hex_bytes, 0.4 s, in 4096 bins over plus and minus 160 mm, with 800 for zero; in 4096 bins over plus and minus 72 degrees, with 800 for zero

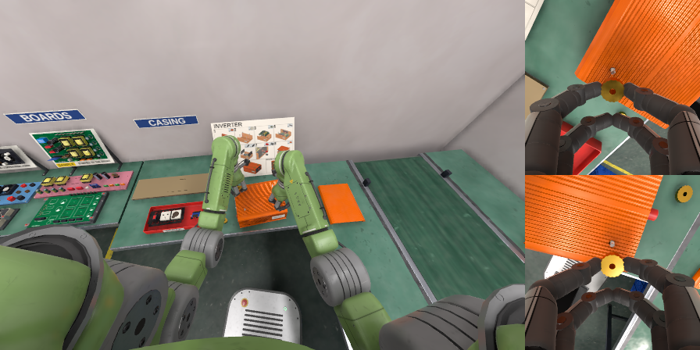R 83 650 357, 0 100 0, 88 0 47, 19, tips 19 -17 146, 18 18 146, -18 6 142, -18 -6 142. L -118 652 428, 0 100 0, 69 -1 -72, 19, tips 18 17 146, 18 -18 146, -18 -6 142, -18 6 142. Base. Head 7 52. Camera 1603, 0 79 62, 100 0 0

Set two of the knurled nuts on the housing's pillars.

8AD84C89A7F8806634F7580080080080080080080080080080080080087E8008AF80880682EF75800800800800800800800800800800800800800800800800800
